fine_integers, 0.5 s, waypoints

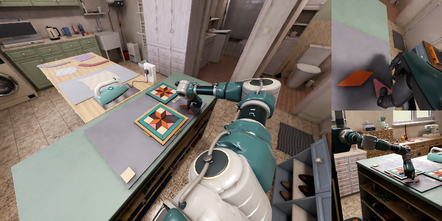R 346 -620 44, -1 0 -100, -39 -92 1, 28, tips 16 17 108, 16 77 108, 6 43 74, -10 40 66, -22 39 59. Base. Head -48 44. Camera 105 -68 574, 48 -53 -70, -75 -66 0
34563,-61956,4450,30757,-6260,-179,2789,1607,1736,10754,1613,7719,10782,646,4331,7391,-979,4032,6618,-2159,3913,5910,0,0,0,-8439,7670

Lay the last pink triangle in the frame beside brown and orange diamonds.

34263,-59813,3050,30553,-7279,-167,2484,1604,1903,10625,1617,7393,10732,646,4375,7367,-980,4034,6633,-2138,3915,5913,-24,-33,4,-8344,7687
